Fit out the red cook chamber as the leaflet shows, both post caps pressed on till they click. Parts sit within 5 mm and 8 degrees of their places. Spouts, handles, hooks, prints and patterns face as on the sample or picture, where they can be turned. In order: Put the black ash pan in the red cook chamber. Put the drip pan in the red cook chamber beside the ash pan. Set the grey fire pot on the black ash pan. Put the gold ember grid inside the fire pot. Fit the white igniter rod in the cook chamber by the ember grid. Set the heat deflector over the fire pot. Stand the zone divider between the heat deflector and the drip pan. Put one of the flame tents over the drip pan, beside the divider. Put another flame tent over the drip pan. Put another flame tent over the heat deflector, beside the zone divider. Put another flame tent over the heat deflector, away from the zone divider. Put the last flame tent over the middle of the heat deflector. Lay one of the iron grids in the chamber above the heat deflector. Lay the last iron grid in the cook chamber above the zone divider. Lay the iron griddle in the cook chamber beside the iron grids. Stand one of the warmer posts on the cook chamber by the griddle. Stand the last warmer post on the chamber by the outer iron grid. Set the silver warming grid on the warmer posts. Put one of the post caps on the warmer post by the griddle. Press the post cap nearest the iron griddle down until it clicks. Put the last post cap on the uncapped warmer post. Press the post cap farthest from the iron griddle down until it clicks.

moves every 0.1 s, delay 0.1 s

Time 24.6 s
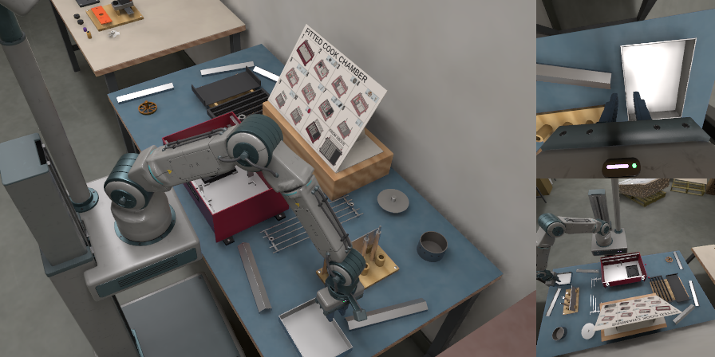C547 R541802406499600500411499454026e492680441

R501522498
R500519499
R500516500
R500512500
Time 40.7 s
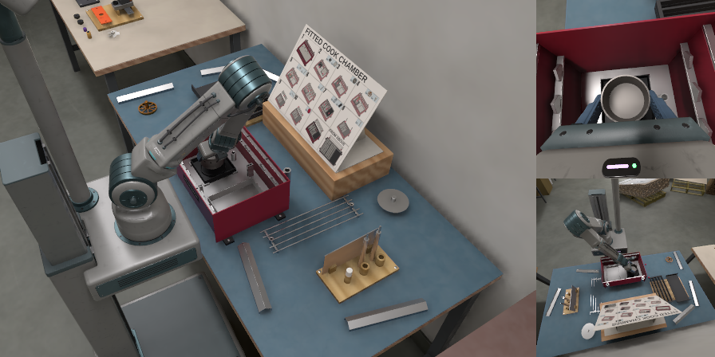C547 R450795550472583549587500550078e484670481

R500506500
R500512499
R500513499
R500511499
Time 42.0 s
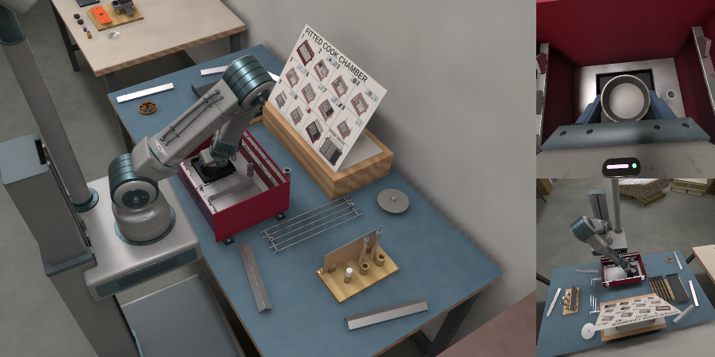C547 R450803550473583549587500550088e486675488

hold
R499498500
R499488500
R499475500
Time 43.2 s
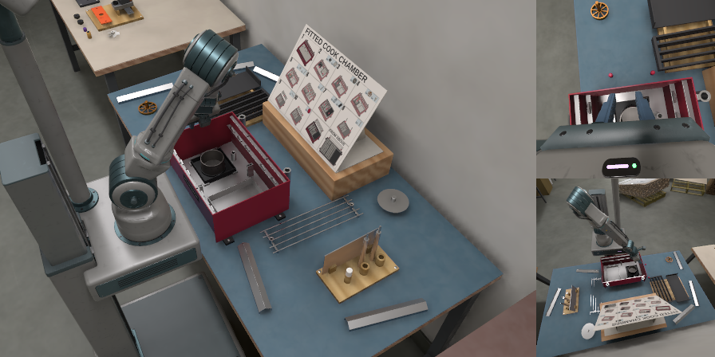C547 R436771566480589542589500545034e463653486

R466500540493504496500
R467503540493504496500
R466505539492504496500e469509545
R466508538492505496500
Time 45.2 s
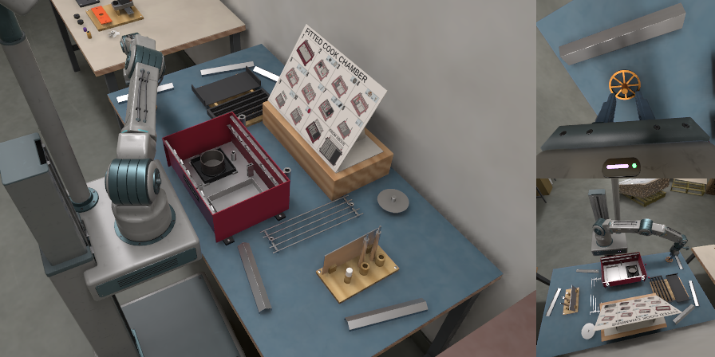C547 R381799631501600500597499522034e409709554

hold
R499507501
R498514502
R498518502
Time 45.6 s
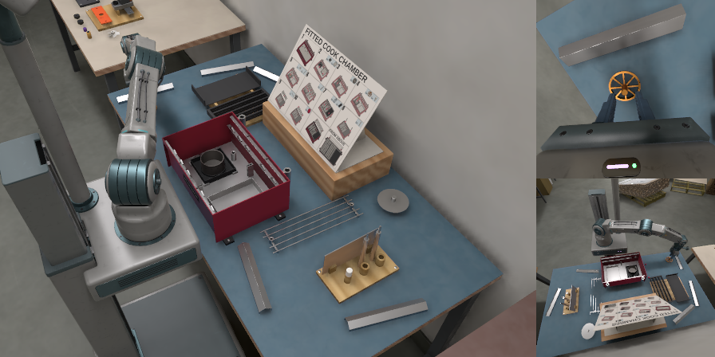C547 R380803632501600500597499522034e408712555

R500517501
R501514500
R500511500
hold
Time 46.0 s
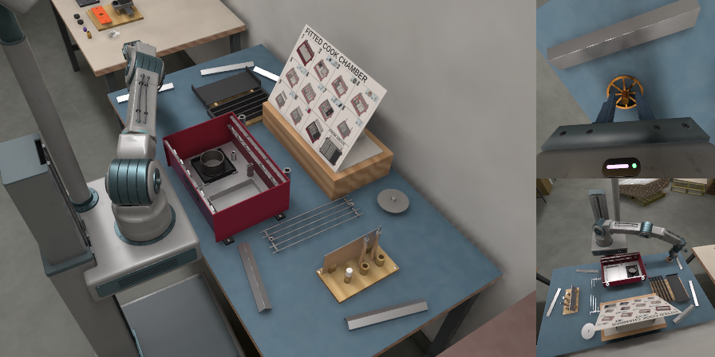C547 R380808632501600500597499522034e407716555

R500501500
R500500499500500500466
hold
hold
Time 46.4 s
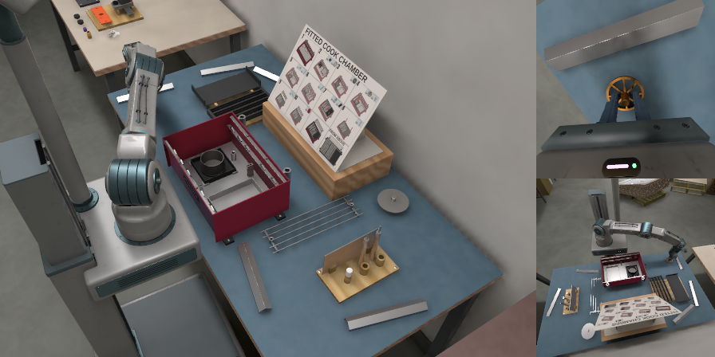C547 R380809632501600500597499522012e407717555

hold
R501498499
R503489496
R508478491501501500500
R516470481501503500500
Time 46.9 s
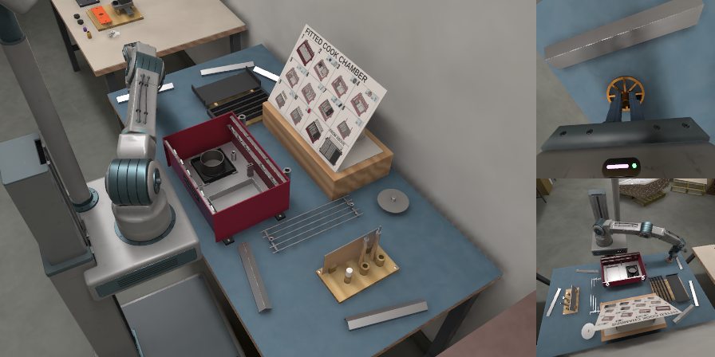C547 R381806631501600501598499522012e410710554

R524467471500504500500e529448485
R528467466499505500500
R530468464499505500500
R530470464499506500500
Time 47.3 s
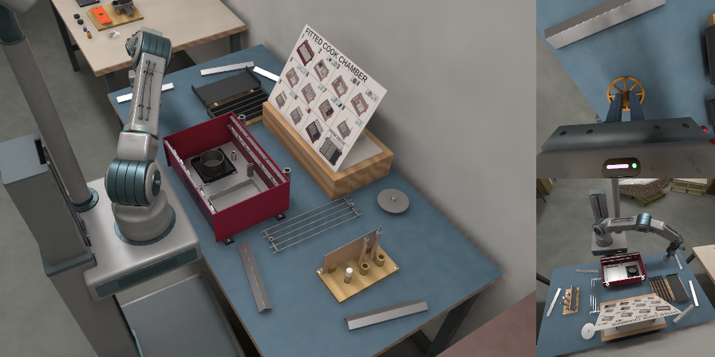C547 R391793619501600501599499516012e421688546

R530470464499507500500
R531471464499507500500
R532473463500507500500
R533474462500507500500
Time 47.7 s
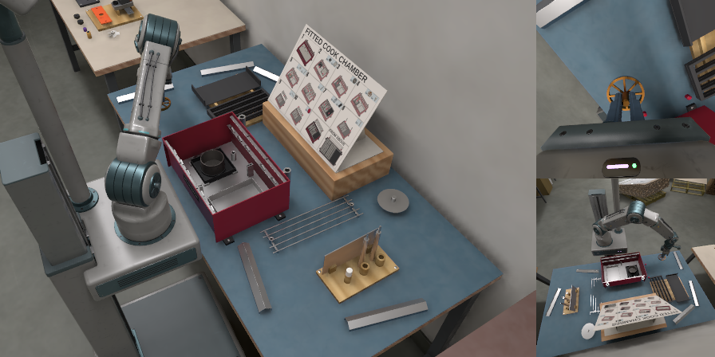C547 R404781604501600501600499506012e430670533

R533475462499507500500
R533477461499508500500
R533480461499508500500
R534482460499507500500
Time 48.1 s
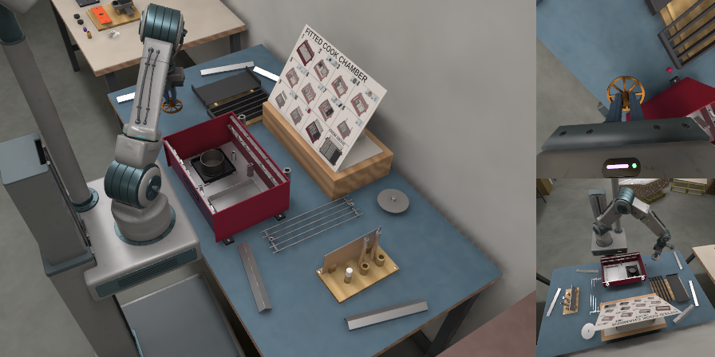C547 R418771587501600501600499495012e435657517

R534484461500507500500
R535486460500507500500
R535489459499507500500
R535496459499506500500
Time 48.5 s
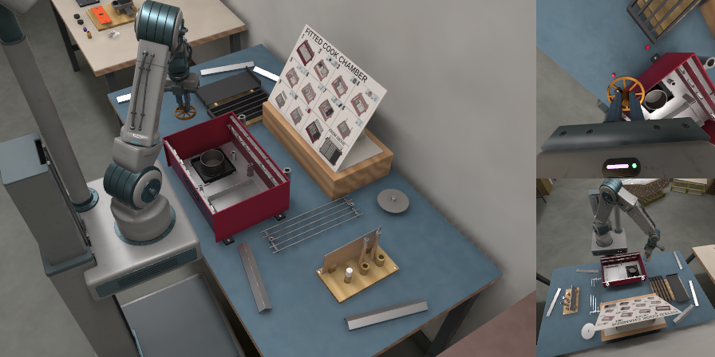C547 R433764570501600501599500484012e437647501

R534505460499505500500
R531519464500505500500
R526531470500505500500
R518542480
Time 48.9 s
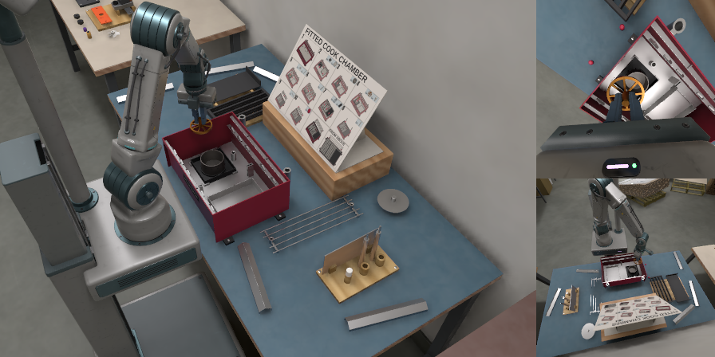C547 R446769553500600501597500476012e440646495

R510547488500502499500
R504542494e516519527
R501530498e511516521
R500516499e505509512
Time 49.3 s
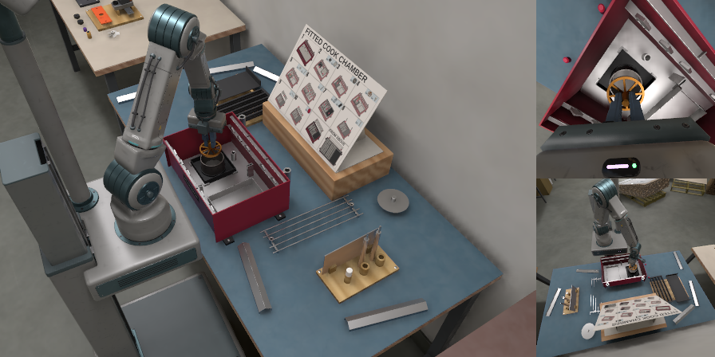C547 R450787549501600500597499474012e447653505

Re500503505
hold
hold
R500504501499500501500
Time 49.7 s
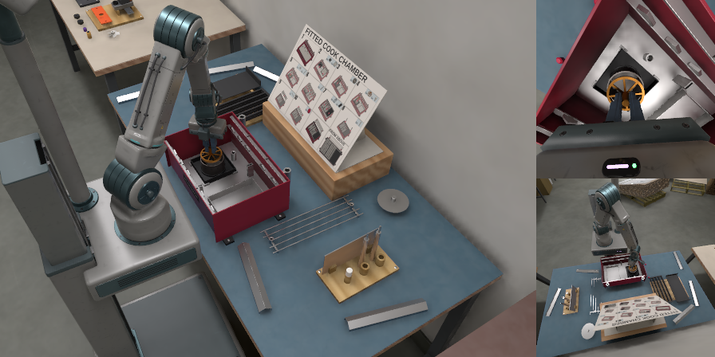C547 R450790549501600500597499474012e447654506

R500509502
R500511502
R500510501
hold
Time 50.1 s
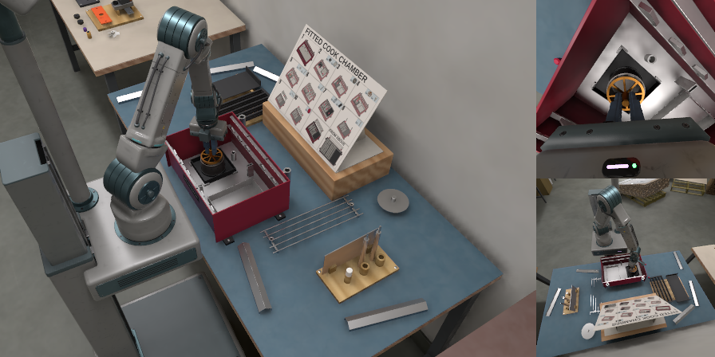C547 R450794549500600499597500474012e449657510

R500502499
hold
hold
R500510500
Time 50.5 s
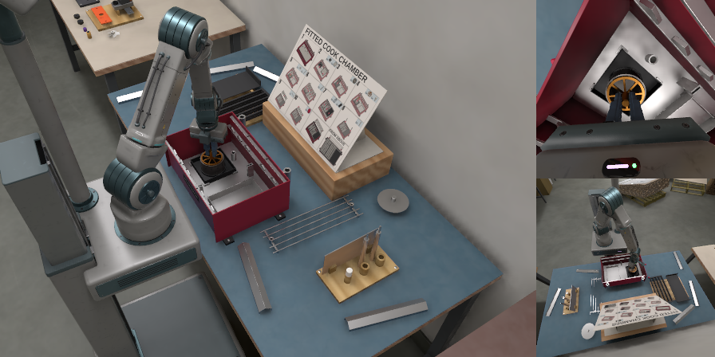C547 R450795549500600500597500474012e448657510

R500520500
R500524500
R500521500
R500513499
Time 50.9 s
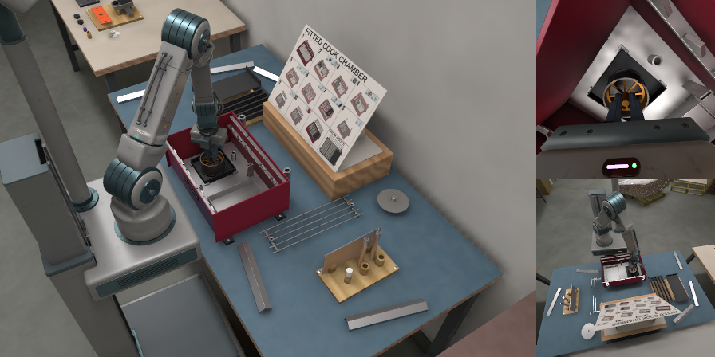C547 R450803549500600499597500474012e449663518

R500504500499500501511
hold
R501500500500500500500
hold
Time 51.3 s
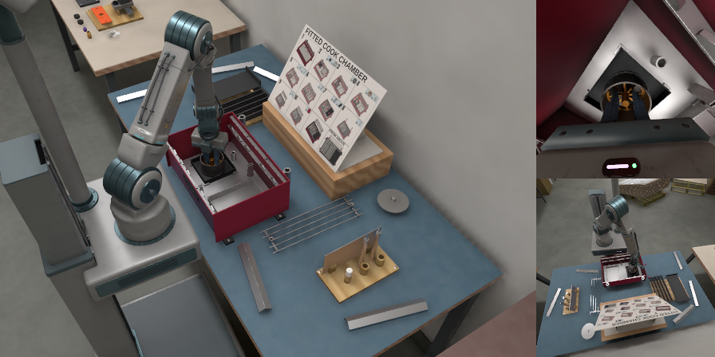C547 R450805549499600499597500474023e450664519

R499498499
R500487499
R502475498500501500500
R507463493501503500500
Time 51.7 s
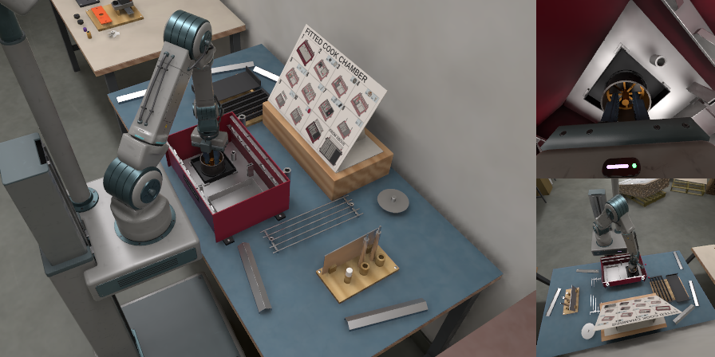C547 R450801549500600499597500474023e449660514

R513457486501504500511
R521460477501505500500
R527468470501505500500
R532477465501506500500
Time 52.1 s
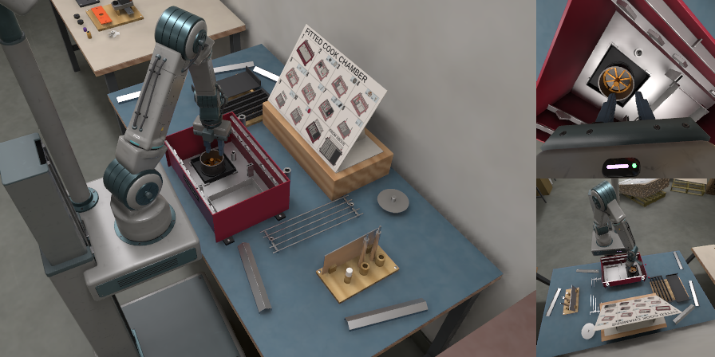C547 R457784542500600501595500468034e449649495

R535482463501507499500
R536486462501507499500
R536489462501507499500
R537491462501508499500
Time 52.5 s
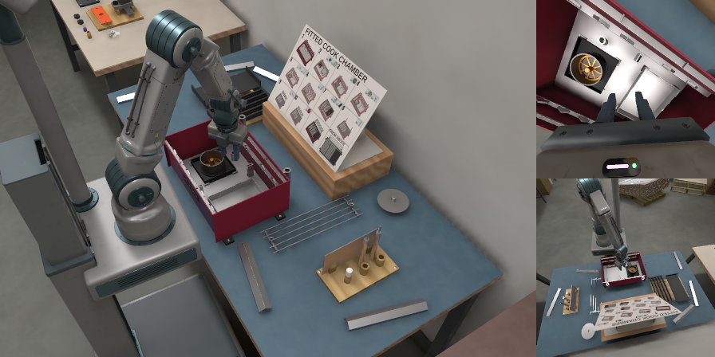C547 R472777526501600503591500459034e449644480

R538492462502508499500
R537493462502508499500
R537494462501509499500
R537495462501509498500
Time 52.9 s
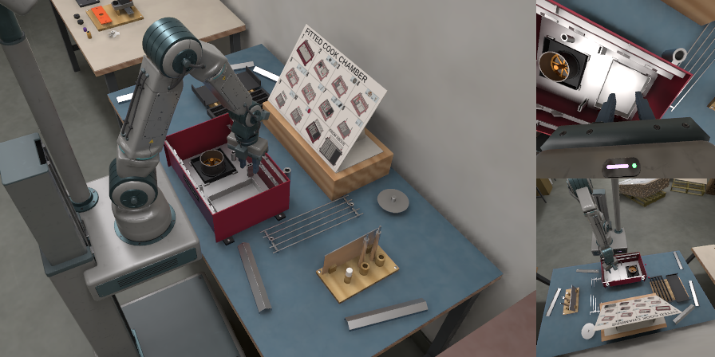C547 R487774509503600505585500448034e450643470

R537496461501509498500
R537496460502509499500
R538497461502509499500
R538499461501509498500
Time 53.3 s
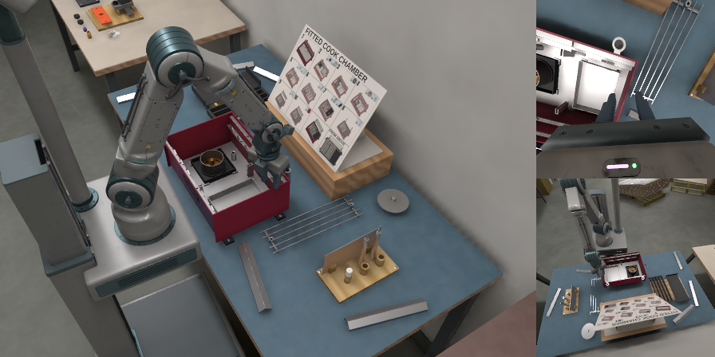C547 R503772492505600507578500437034e453644462

R537501461501509498500
R537502461501509498500
R537503460501509498500
R537505460501508498500
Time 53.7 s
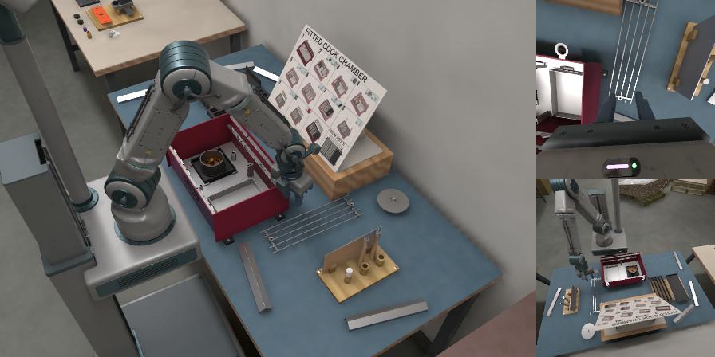C547 R519772475509599508569500427034e460648454

R537506461501507498500
R537507461501507498500
R537508461501508498500e520518477
R536510461501507499500
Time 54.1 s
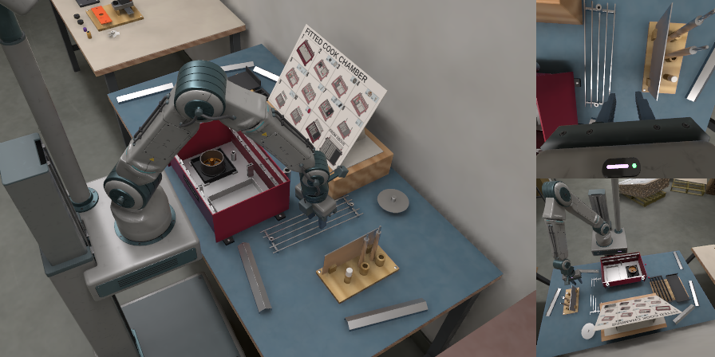C547 R535775458512599509560500420034e469655445

R536514462500506499500
R533521465500506498500
R529527470500505498500
R519528479500504499500
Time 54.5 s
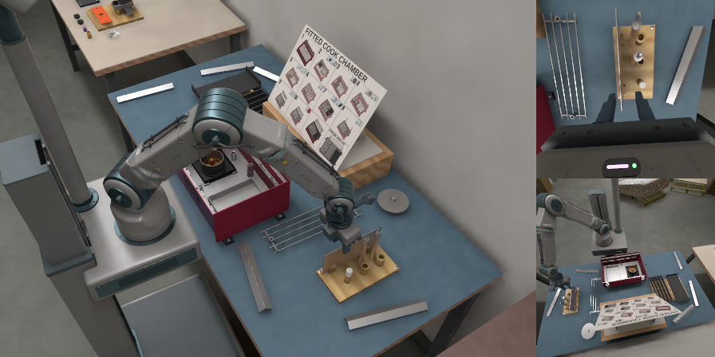C547 R550782443514599508552499415034e479666437

R510525490500502499500
R503515498500501499500
hold
hold
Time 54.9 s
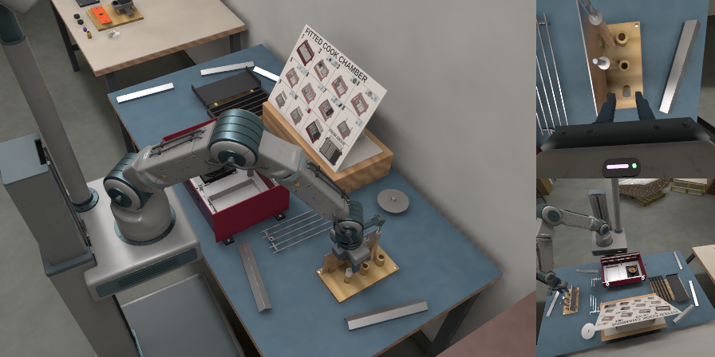C547 R554791439516598508550499413034e483671435

hold
R500508499
R500516498
R500519499
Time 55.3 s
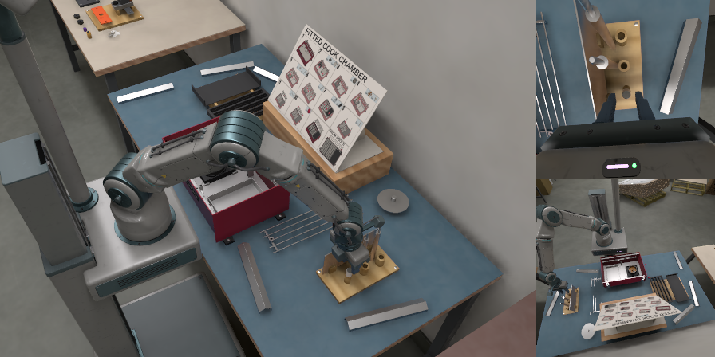C547 R554794438516598508550499413034e484673434

R500517500
R500514500
R500511500
hold
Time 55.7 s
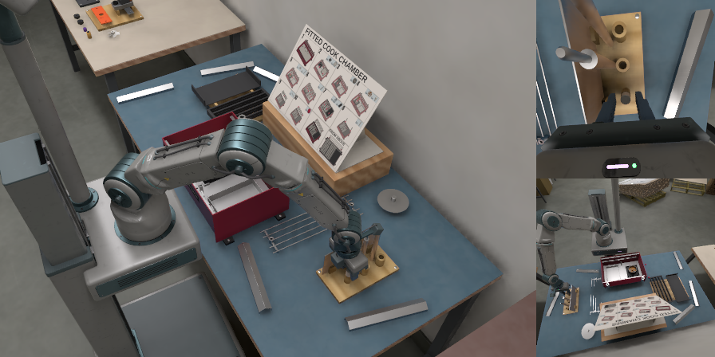C547 R554801438516598508550499413034e487676434

R499502500
hold
R500500500500500500466
hold
hold
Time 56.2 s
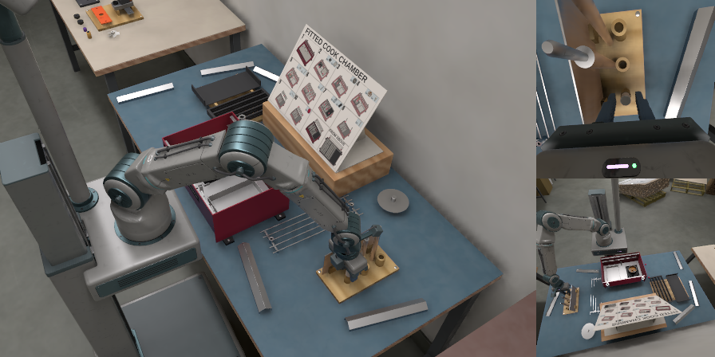C547 R554801438516598508550499413017e487677434

hold
R500493500
R500481500
R499466500
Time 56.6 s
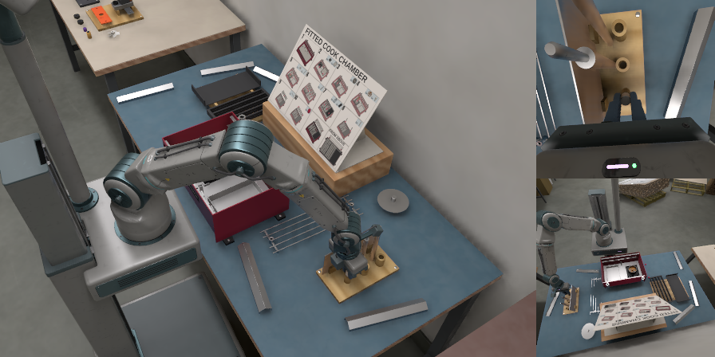C547 R554799438515598508550499413016e486674434

R499454501
R497448503
R493447507
R486450513
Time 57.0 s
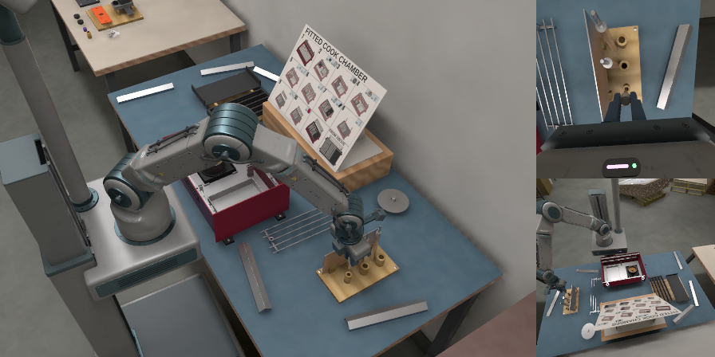C547 R553780439516598508550499413016e475662437

R479456520
R472465526
R467475532
R463484535
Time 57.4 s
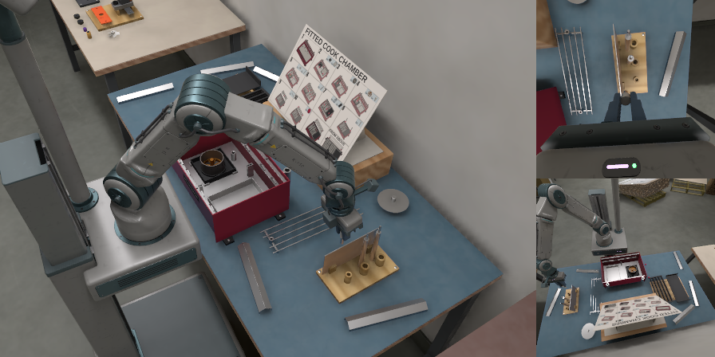C547 R543762448516598508550499413016e462650445

R461492537
R461496537
R461499538
R461500539
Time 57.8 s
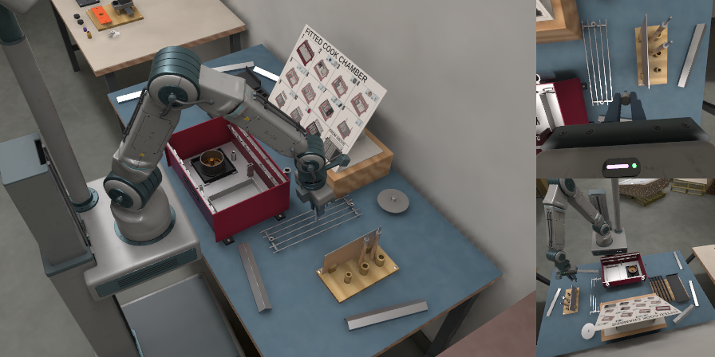C547 R526759464516598508550499413016e450643453

R462501540
R464503541
R465505541
R466506542
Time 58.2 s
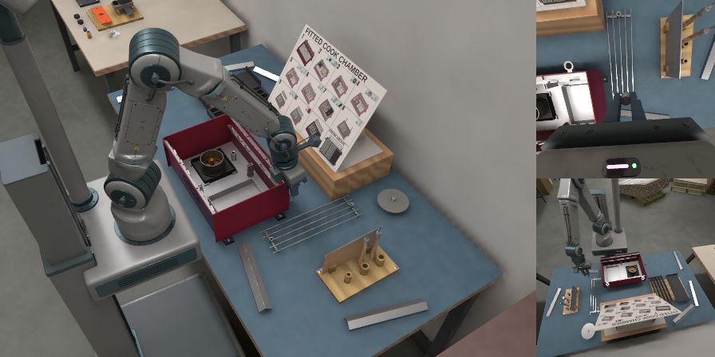C547 R511760482516598508550499413016e441639461

R466507543
R468508544
R470510544
R472512545
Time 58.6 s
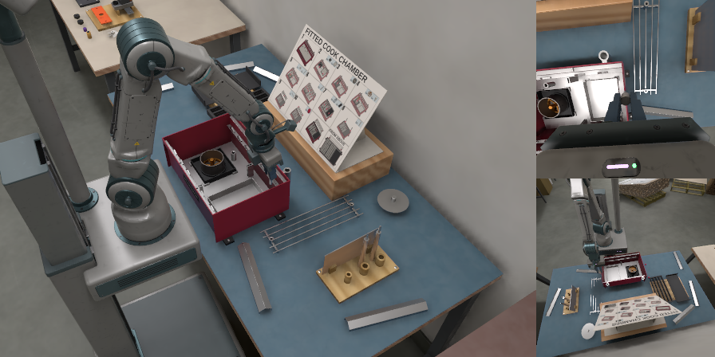C547 R496763500516598508550499413016e438639467

R473513546
R475515546
R477516546e514509525
R478517547
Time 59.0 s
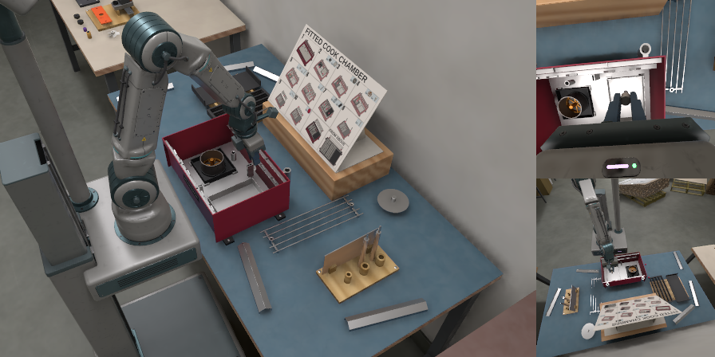C547 R485769520516598508550499413016e442641477

R478518547
R478519547
R479519546
R480519546
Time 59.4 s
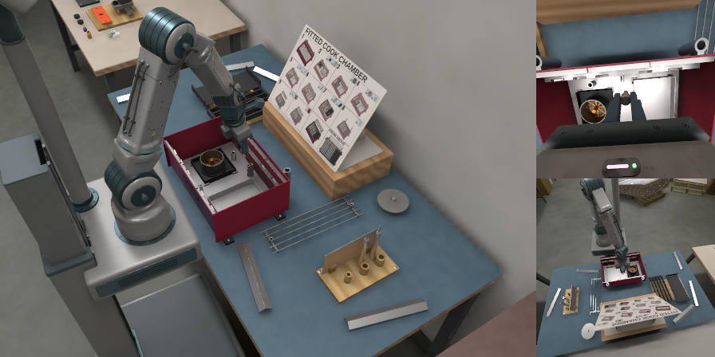C547 R475778542516598508550499413016e445647494

R480521545
R483522537
R489522524
R495516511
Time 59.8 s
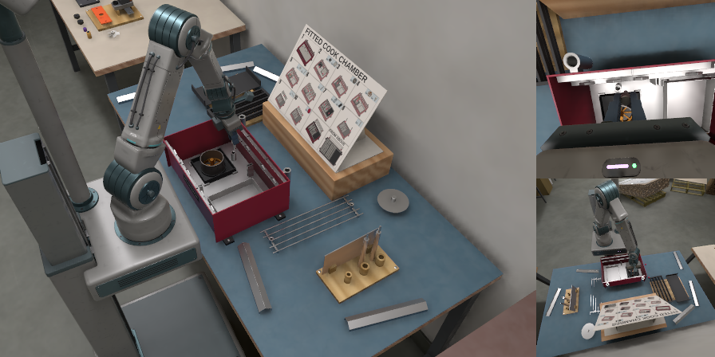C547 R468786557516598508550499413016e445655509

R498507504
hold
hold
R500500499
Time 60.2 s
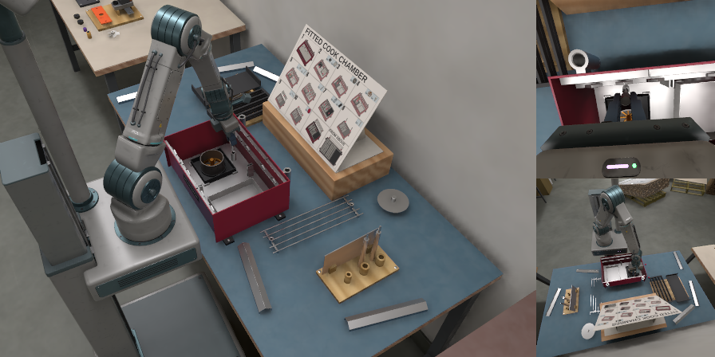C547 R468789559516598508550499413016e445656511

R500503500
R501507501
R501510501
R500511500
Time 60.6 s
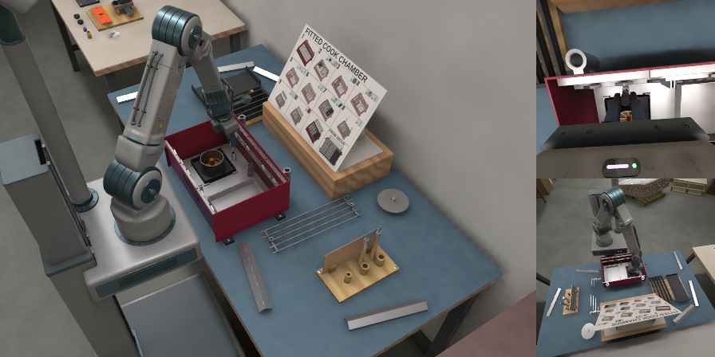C547 R468792559516598508550499413016e445658513

R500509500
hold
hold
hold
